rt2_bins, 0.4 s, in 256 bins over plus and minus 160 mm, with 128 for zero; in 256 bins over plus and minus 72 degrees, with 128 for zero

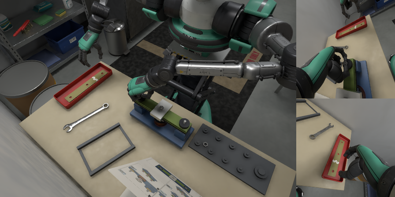R 402 -338 954, -1 1 -100, 98 -20 -1, 54, tips 15 12 125, 24 81 125, 7 81 125, -10 40 66, -22 39 60. L 446 -23 954, 0 1 -100, -39 92 1, 3, tips 16 -33 106, 24 -59 108, 7 -44 63, -10 -41 57, -22 -41 51. Base. Camera 772 282 1542, -46 -38 -80, -60 80 -3

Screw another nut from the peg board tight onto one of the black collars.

0 128 128 128 128 128 128 112 128 128 128 128 128 128 128 128 128 128 128 128 128 128 128 127 127 127 129 128 57 255 129 128 128 128 127 129 128 127 128 128 128 128 128 127 127 128 128 128
